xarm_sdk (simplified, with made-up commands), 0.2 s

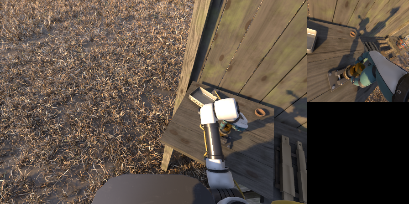R 397 -366 139, 1 0 -100, 20 -98 0, 45, tips 15 16 125, 24 76 125, 6 76 125, -10 41 66, -22 39 60. Base. Camera 67 -3 738, 63 0 -78, 1 -100 0
arm.set_servo_cartesian([397.1, -365.6, 139.0, -179.9, -0.7, 11.8])
arm.set_gripper_position(399)
arm.move_thumb(14.8, 16.4, 124.7)
arm.move_index(23.7, 76.4, 125.2)
arm.move_middle(5.9, 76.5, 125.0)
arm.move_ring(-10.3, 40.6, 65.5)
arm.move_little(-21.6, 39.4, 59.8)
base.move(0.0, 0.0, 0.0)

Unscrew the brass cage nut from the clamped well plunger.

arm.set_servo_cartesian([397.9, -364.7, 138.2, -180.0, -0.2, -5.1])
arm.set_gripper_position(401)
arm.move_thumb(14.7, 16.5, 124.7)
arm.move_middle(5.9, 76.2, 124.9)
arm.move_ring(-10.4, 40.7, 65.5)
arm.move_little(-21.4, 39.4, 59.8)
base.move(-0.1, -0.1, 0.0)
